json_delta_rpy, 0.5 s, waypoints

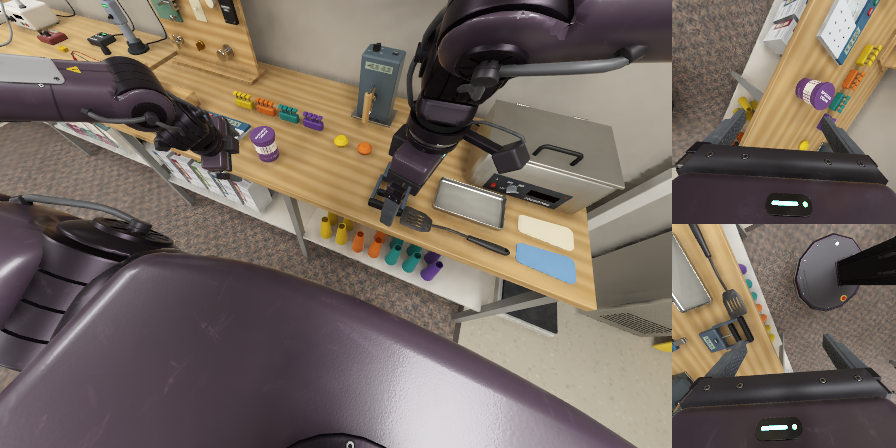R 375 16 319, 0 0 -100, -97 24 0, 110. L 414 461 197, 48 21 -85, 76 39 53, 110. Camera 114 30 633, 44 20 -87, 41 -91 0

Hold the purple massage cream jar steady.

{"right": {"position": {"x": 0.6, "y": 0.5, "z": 0.1}, "rotation": {"roll": 0.0, "pitch": -0.3, "yaw": -56.4}}, "left": {"position": {"x": 42.6, "y": 11.5, "z": -54.9}, "rotation": {"roll": 29.9, "pitch": 0.4, "yaw": -28.8}}}
